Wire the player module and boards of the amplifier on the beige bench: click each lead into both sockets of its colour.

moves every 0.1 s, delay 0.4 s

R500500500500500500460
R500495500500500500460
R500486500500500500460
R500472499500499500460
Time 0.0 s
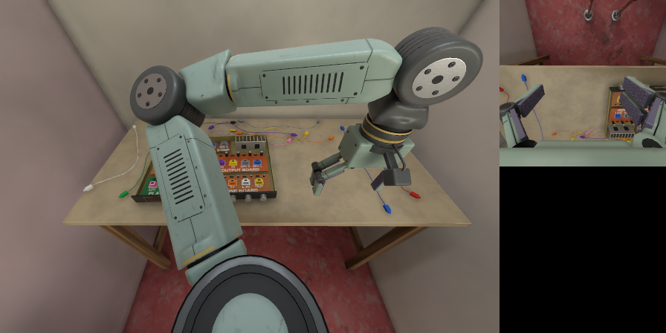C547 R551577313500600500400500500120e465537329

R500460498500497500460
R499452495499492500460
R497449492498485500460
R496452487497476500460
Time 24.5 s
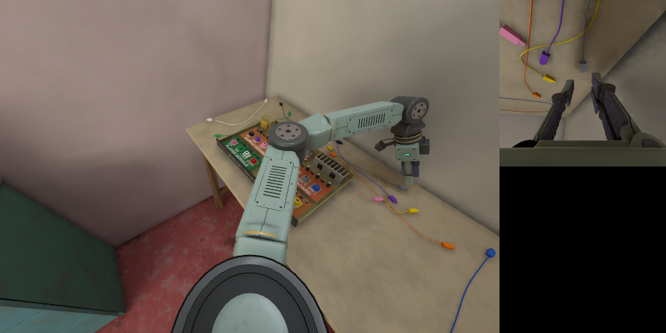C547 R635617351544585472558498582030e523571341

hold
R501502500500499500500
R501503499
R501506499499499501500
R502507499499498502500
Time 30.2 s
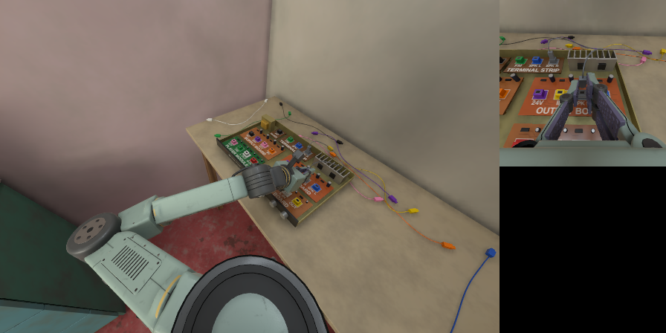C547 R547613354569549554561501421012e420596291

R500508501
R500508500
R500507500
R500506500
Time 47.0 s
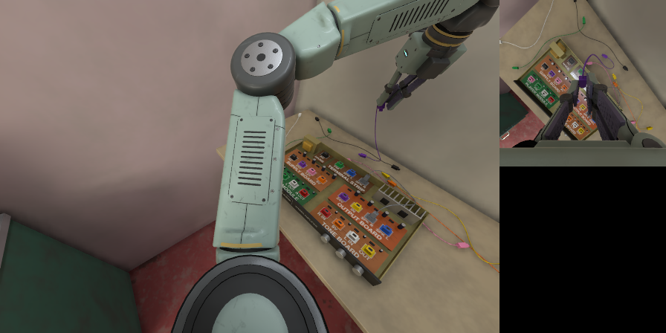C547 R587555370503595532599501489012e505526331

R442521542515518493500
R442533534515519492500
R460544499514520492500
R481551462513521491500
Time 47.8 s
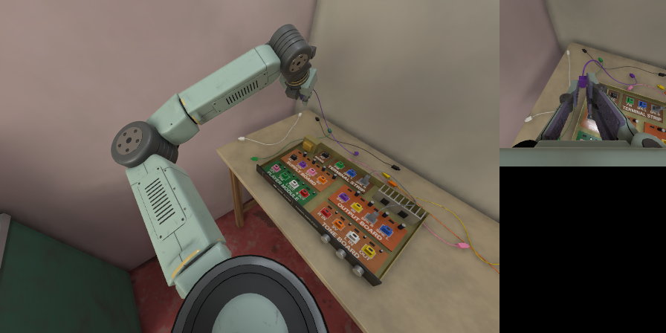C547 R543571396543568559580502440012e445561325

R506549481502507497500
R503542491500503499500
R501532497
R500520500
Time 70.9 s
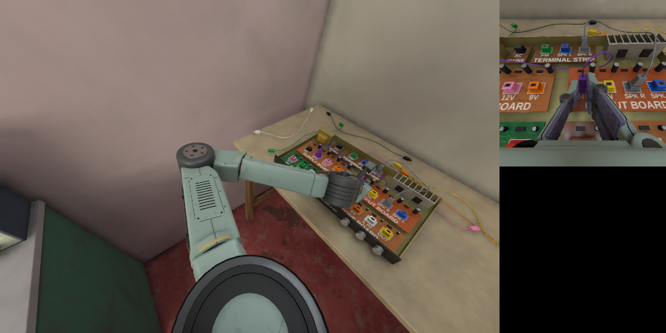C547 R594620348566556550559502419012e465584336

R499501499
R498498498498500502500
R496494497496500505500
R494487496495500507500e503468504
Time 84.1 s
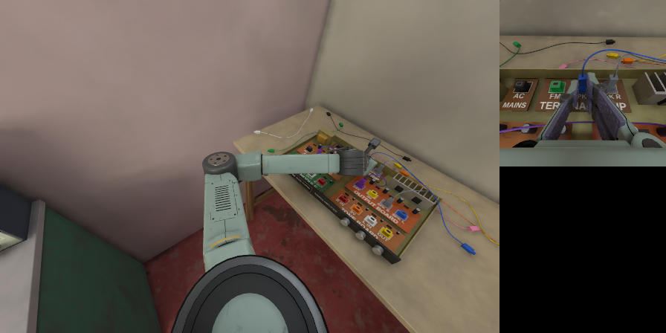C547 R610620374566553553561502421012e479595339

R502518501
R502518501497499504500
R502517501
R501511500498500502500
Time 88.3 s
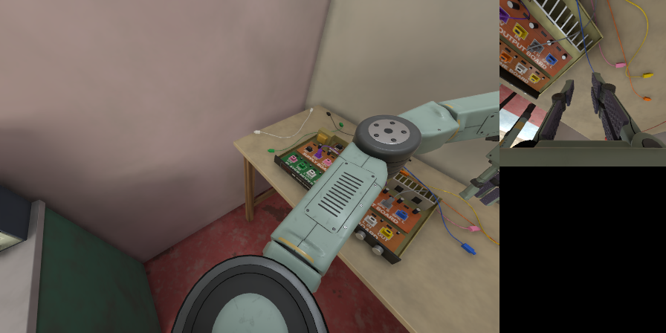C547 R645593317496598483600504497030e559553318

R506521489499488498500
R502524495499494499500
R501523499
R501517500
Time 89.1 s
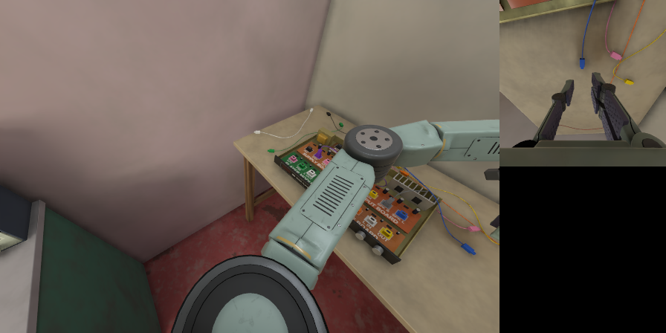C547 R654604300512597477588500547030e558560321

R500501500
R500503500499500499500
R500506500496500498500
R499511500493500496500
R499516500491501495500
R499521500489501495500
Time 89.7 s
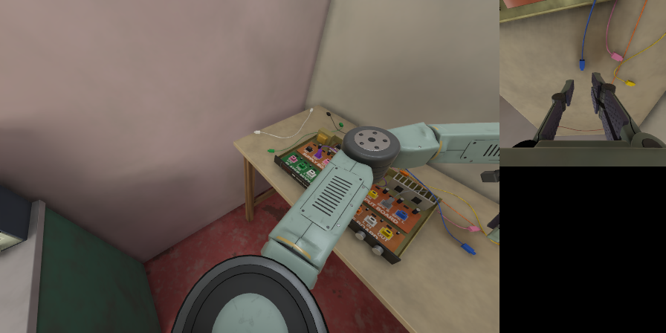C547 R654605300512596477588500547030e558561321

R500523500489501495500
R500524499491501495500
R499523499493500496500
R499520500496500498500
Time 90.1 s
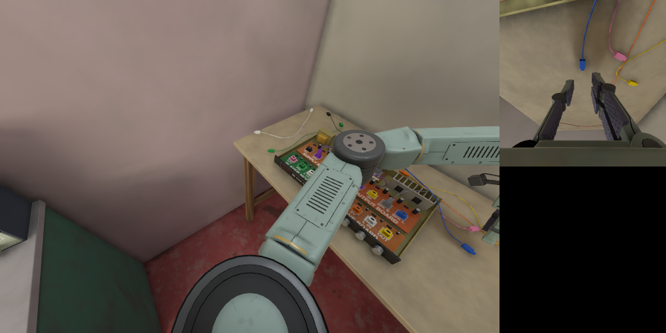C547 R654610300517593468589500546030e555566324

R500518501
R500513500
R500509500
R500504500
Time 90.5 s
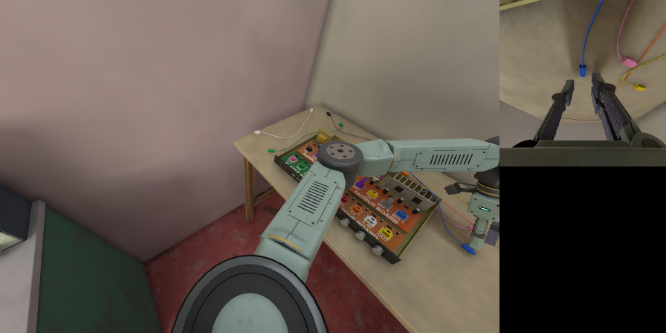C547 R654619300522587456589500545030e550577328

hold
R500502500500500500470
hold
hold
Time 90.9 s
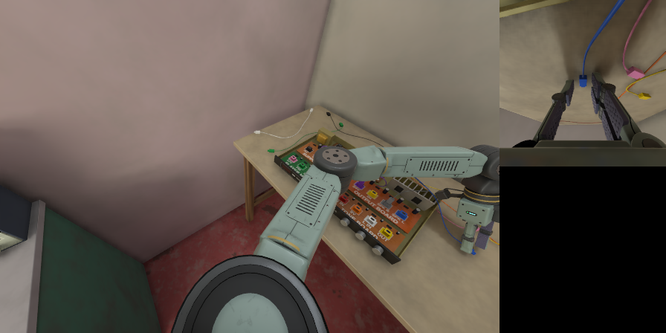C547 R654625300523586455589500545030e550580328

hold
hold
hold
hold
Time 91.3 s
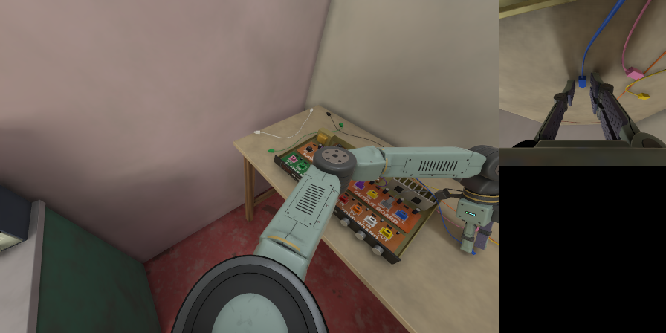C547 R654625300523586455589499545022e550580328

hold
hold
hold
R500492499
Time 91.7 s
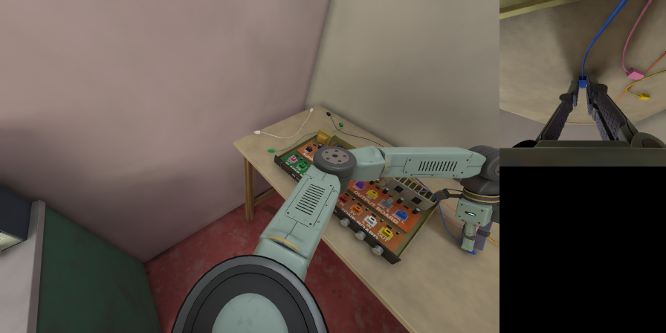C547 R654626300523586455589500545012e550580328

R500481499
R499466500501501501500
R498456502503503502500
R495449504508508503500
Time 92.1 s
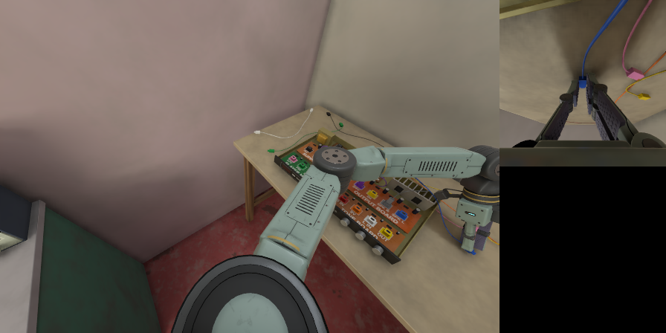C547 R654625300523586455589500545012e550580328

R491448505513513505500
R486455507520519507500
R482466509525523507500
R479480511529526505500
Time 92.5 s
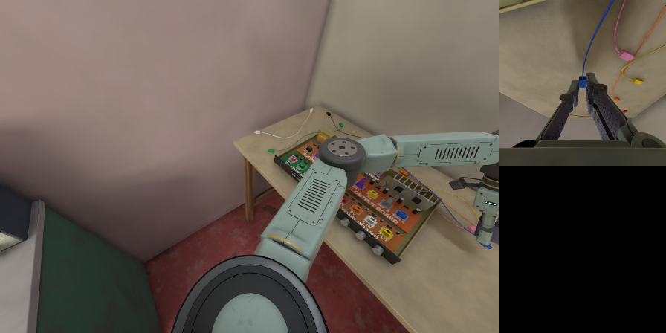C547 R653611300520588457591500542012e551573327

R476491511531528503500e493475498
R474499512532529500500
R473501512531528497500
R472501512531528494500
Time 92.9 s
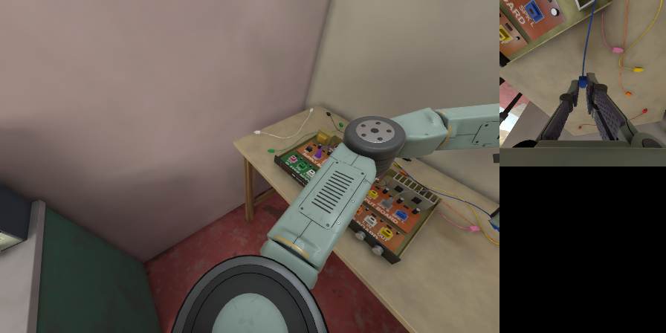C547 R647593303504598482599499515012e557555321

R470502513530528491500
R469504514528528487500e448498527
R470505515526528485500e442511530
R472506514522526483500
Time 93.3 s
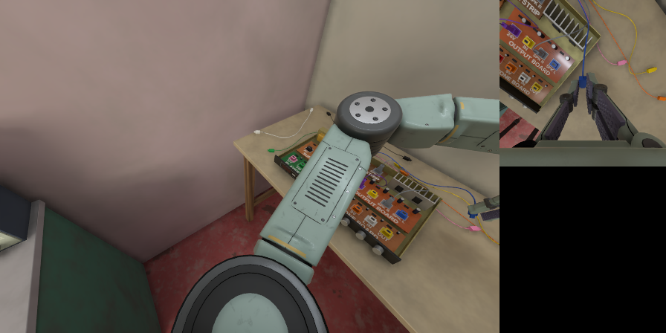C547 R636592308507596527596500474012e549545323

R475509512519522484500
R479517509514518486500
R486526507510514489500
R492531504505508493500
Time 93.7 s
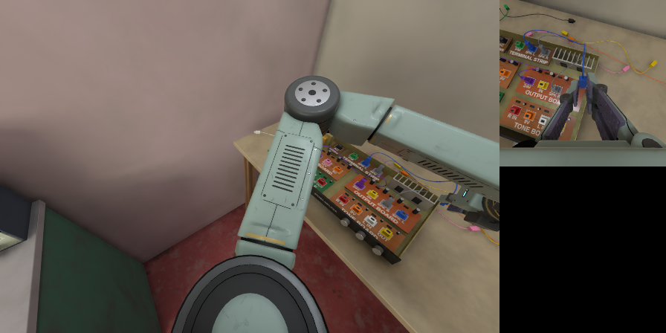C547 R624594315542574553578501437012e528542333

R497531501502503497500e496513504
R499526500e505505501
R500519501e505505501
R500510501
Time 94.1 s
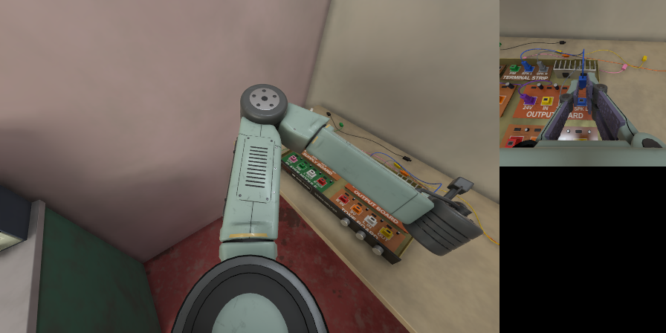C547 R616602318567554552561501421012e506549340

hold
hold
hold
R499503499501501500500
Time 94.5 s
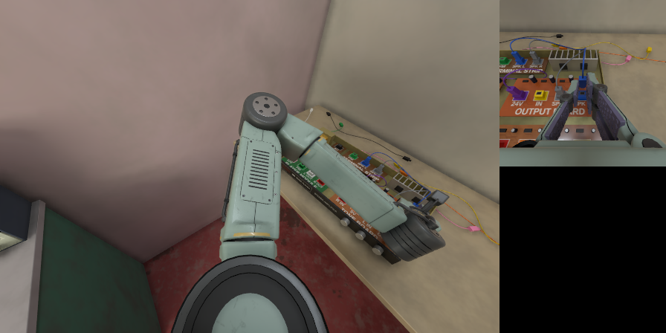C547 R615612319568552551560501420012e506554341

R498507499
R499509500
R500508500
R500507500
R500507500
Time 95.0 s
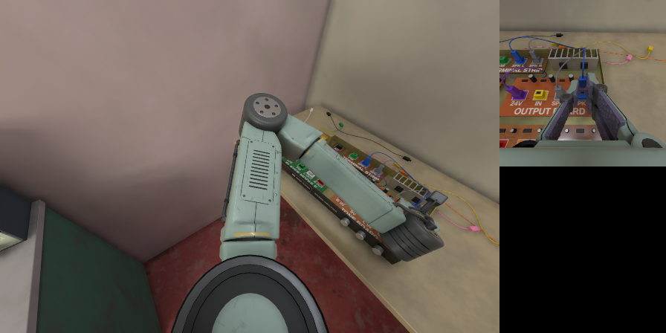C547 R615613319568552551559501420012e506555342

R500506500
R501505500
R501506501
R501508501
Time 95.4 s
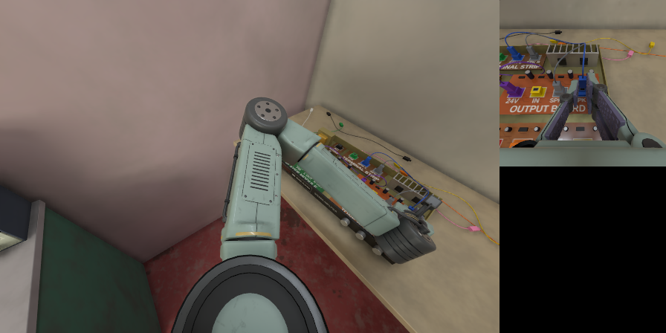C547 R615616318568552551559502419012e506557342

R501510501499500502500
R501512501
R501514501498500503500e503501500
R501515501497500503500e504501499
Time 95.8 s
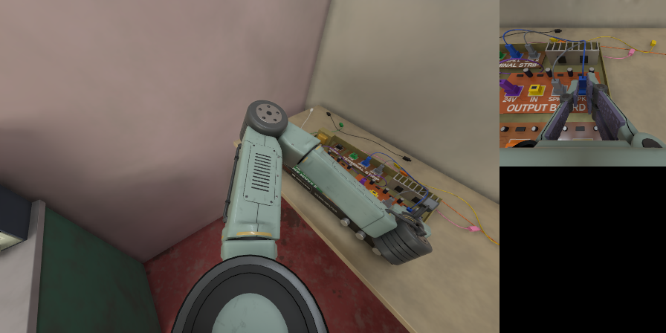C547 R615618319569551551559502419012e507559342

R501515501
R502515501497500504500
R502517501496500505500
R502517502
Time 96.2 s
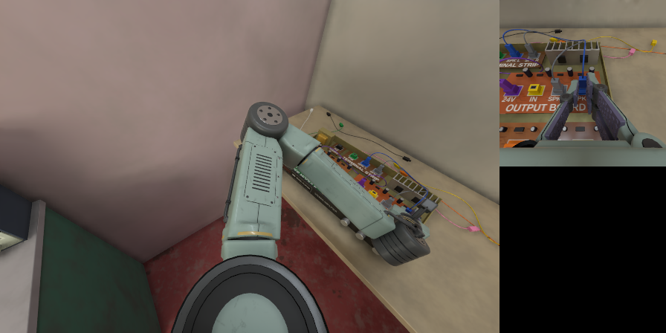C547 R615619319569551552559502419012e508560343

R502515501
R502514501
R501508501499500502500
R500503500500500501500
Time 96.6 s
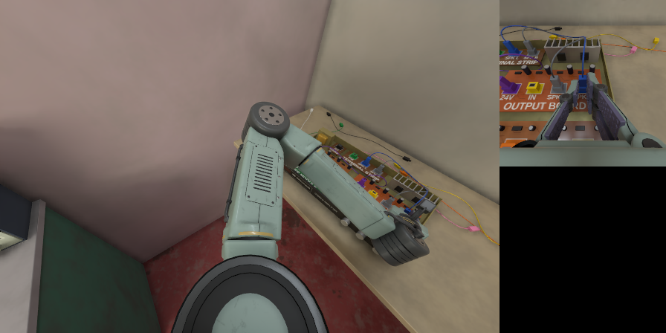C547 R615620319568552552560502420013e508560343

R500501500
hold
hold
R501504500
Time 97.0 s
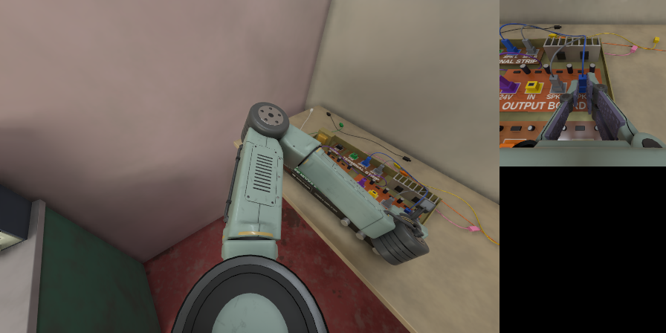C547 R615620319568552551560501420012e508560343

R501506500499500501500
R501508500498501502500
R501511501498501503500
R501513501498500503500
R501515501498500504500
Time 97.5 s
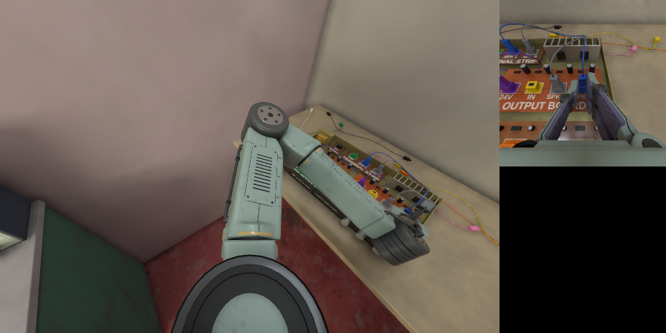C547 R615620319568552551560502420012e508560343

R501516501497500504500e505500499
R501518501
hold
R501517501
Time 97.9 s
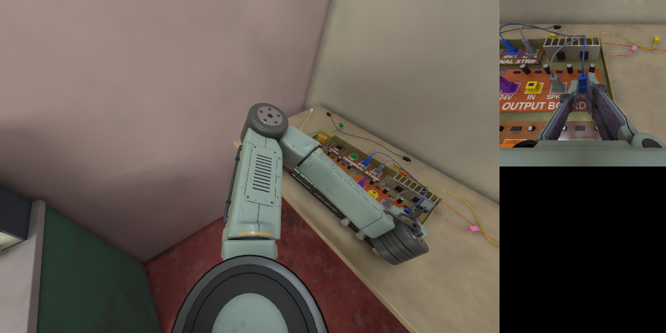C547 R615620319568552551559502420012e508561343

R501510500498500503500
R500504500499500502500
R500503500500500501500
hold
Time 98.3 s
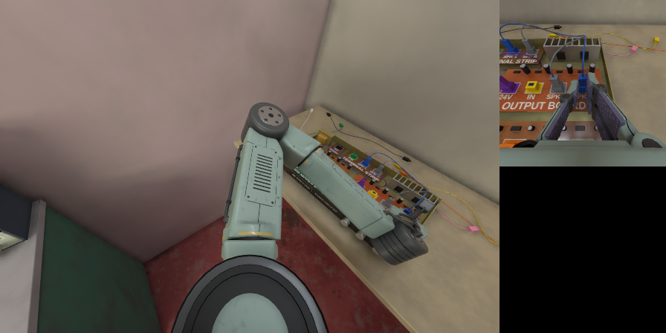C547 R616621319568552551559501420012e508560343

hold
R500501500
R500499500
R500499500500501500500
hold
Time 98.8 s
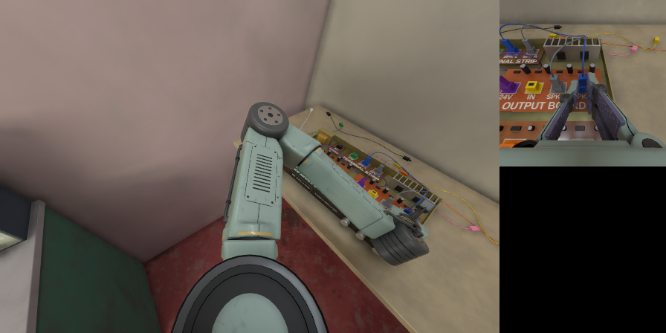C547 R615620319568552551560501420012e507560343

hold
R500499500500500500518
hold
hold
hold
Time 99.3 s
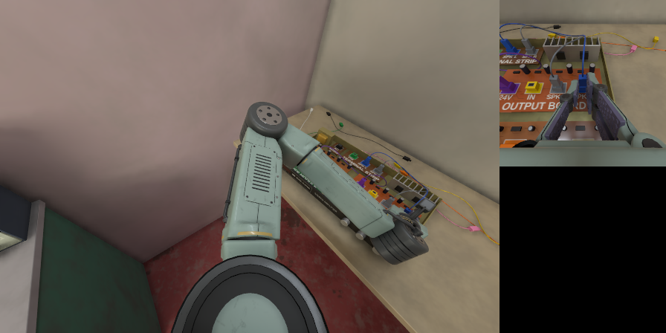C547 R615620319568553551559501419012e507560342

R498499498499500502500
R496495496497500505500
R493488495495499507500e498478496
R492481495494499508500
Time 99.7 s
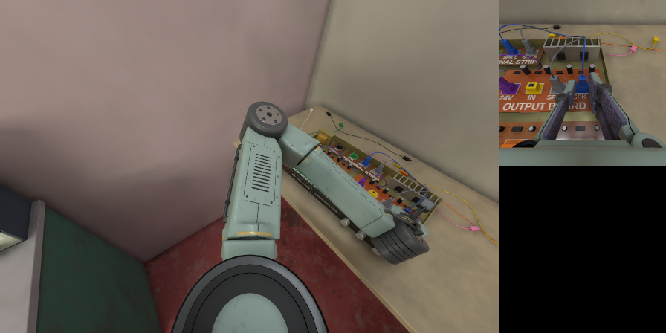C547 R615620319568553551559501419027e507560342

R494471495495501507500
R497464497496502505500
R499461500496505504500e480489497
R501463504496510505500e475499500
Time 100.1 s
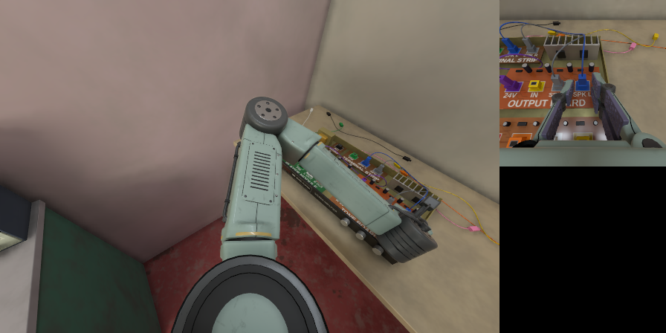C547 R613618317565559549559502419030e506555342

R503471507495516506500
R505480508495521508500
R507489508496525510500
R508495508497527511500
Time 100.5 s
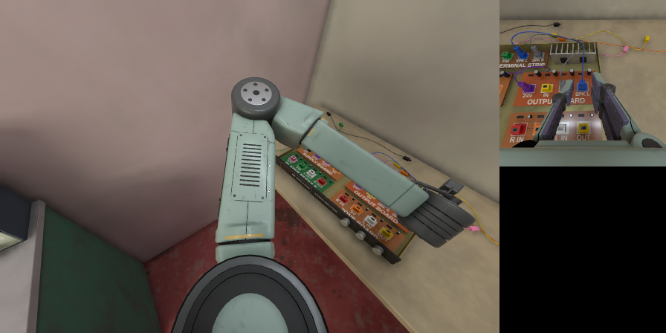C547 R611603316561567542556501417030e500546340

R507499507498525511500
R505499505500521509500
R503499503501514506500
R502500501501508504500
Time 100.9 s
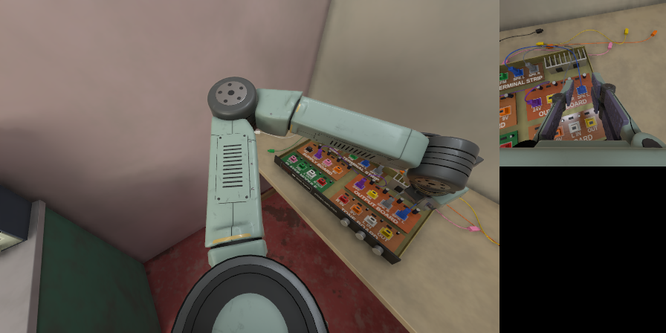C547 R613594319561576520531500405030e491545339

R501501500501504502500
hold
hold
hold
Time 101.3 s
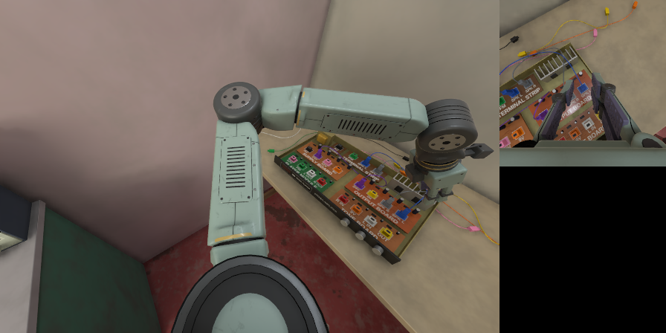C547 R616593321554584502502501400030e494548340

hold
R500500501
R500501501
hold
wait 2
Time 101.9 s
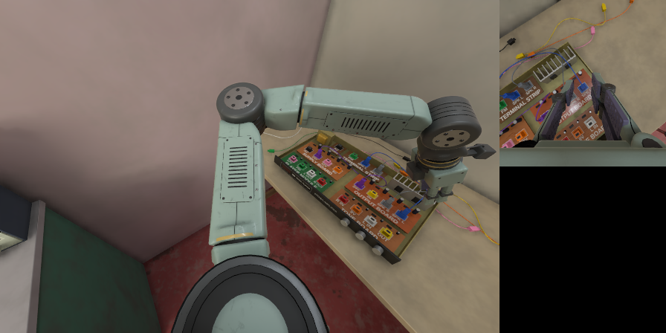C547 R616594322553585501498502400030e496548340

B501498500
B502492500
B503484500
B505476500
B507470500
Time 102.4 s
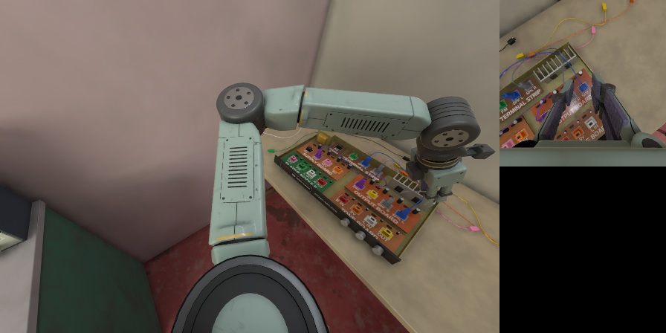C547 R616594322553585501498502400030e495549340

B509465500
B509462500
B509461500
B508462500
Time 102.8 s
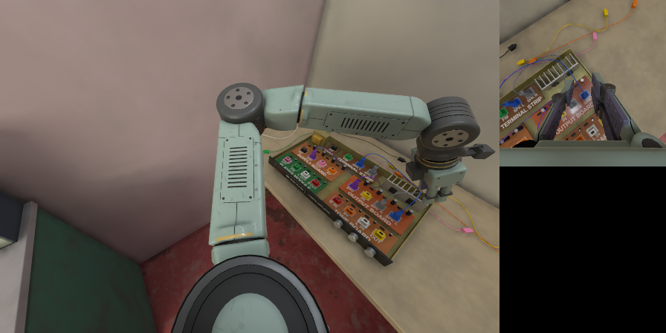C547 R616594322553585501498502400030e494549340

B508465500
B507471500
R499499500 B506477500
B504484500
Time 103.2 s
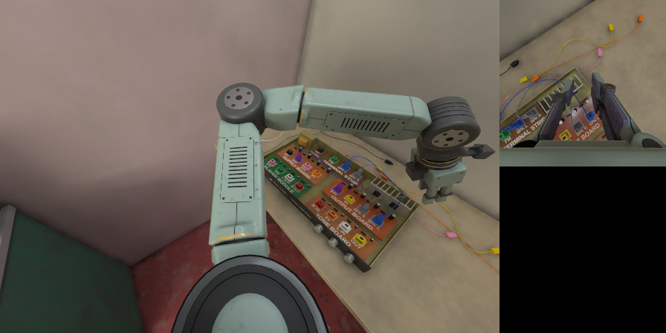C547 R616594322553585501498502400030e493549340

B502492500
hold
hold
hold
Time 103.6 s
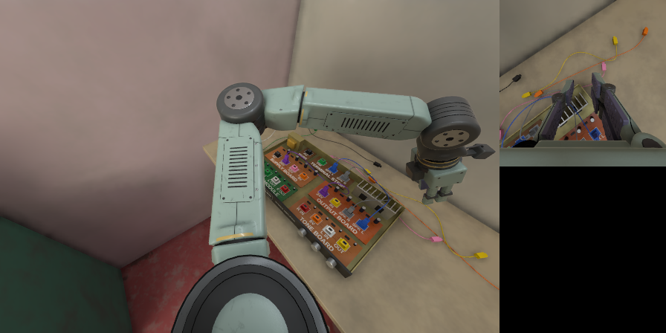C547 R616594322552585501498502400030e495549340

hold
R499499505500502501500
R496498512500504503500
R493498524501508506500
